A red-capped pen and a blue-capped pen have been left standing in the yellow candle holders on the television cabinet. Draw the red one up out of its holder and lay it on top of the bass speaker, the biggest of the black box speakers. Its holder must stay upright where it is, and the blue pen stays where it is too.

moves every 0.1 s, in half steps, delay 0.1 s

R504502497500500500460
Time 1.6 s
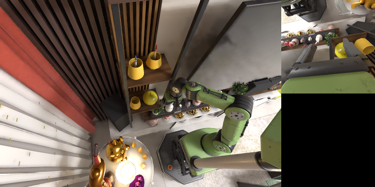C560 R551695338500600500403500477094e603622301

R500496498502504502460
R493488497507508505460
R483474493512518510500
R471458486519530515460
R459440485522542525460
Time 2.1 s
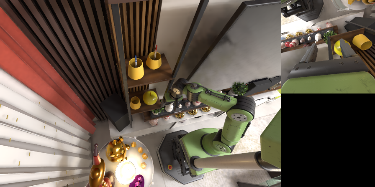C560 R548690337494600508401495489060e605621297

R450426480524550533500
R448418480523554541500
R450416478520552545500
R454414477514552548500
R458414477509550551500
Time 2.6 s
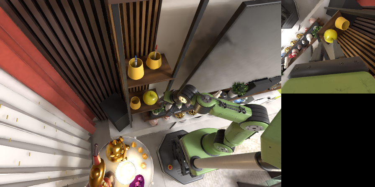C560 R534668332470589533414460530034e610618287

R462414480505548554500
R465414484503546554500
R470416489499546555500
R473420498497546557500
R479422510495546558500
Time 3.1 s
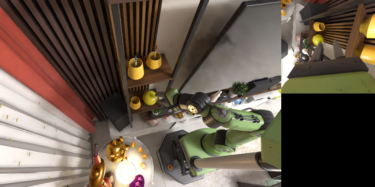C560 R525646328449569552462428558034e613617283

R485426519493546556500
R488430528493546556500
R492434536495546556500
R497436543495546556500
R502436546493544556500
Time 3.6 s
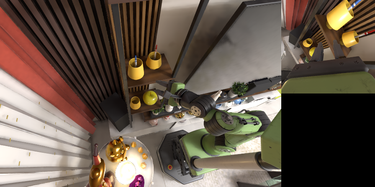C560 R521627336446545571526429565034e607618283

R504438548493544558500
R509440551496542560500
R513444553496540560500e450518494
R515444556496538561500e448520492
R515448552498532559500e447522499
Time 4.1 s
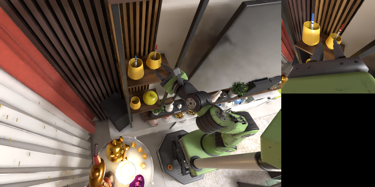C560 R523610349457524587578461549034e595623283

R512456549499526553500e448524505
R512470538501520540500
R510482525502512526500
R508492511500506514500
hold
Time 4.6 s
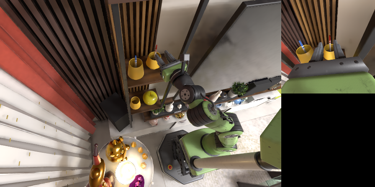C560 R524602358465513593593490536034e587627284

hold
R506506499
hold
hold
R505506503502500502500
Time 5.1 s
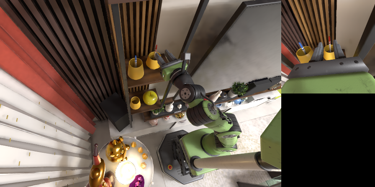C560 R524602358465513593593490536034e586627284

R502508510503502506500
R500510522506506511500
R494512536511506516500
R491514544511506516500
R491510546508506513500
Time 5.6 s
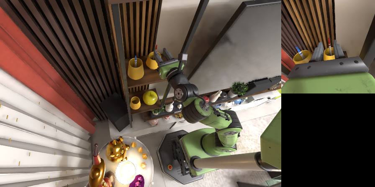C560 R522604365468503595595497532034e588627288

R492506540505504507500
R495504531
R499502520
R502502512500500502500
R503504504
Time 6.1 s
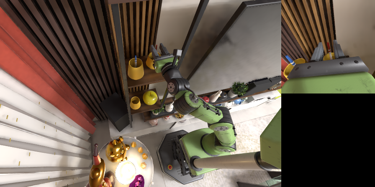C560 R520604373470500595595500530034e583630292

R504504499
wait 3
R506502499500500500466
hold
R504504497
hold
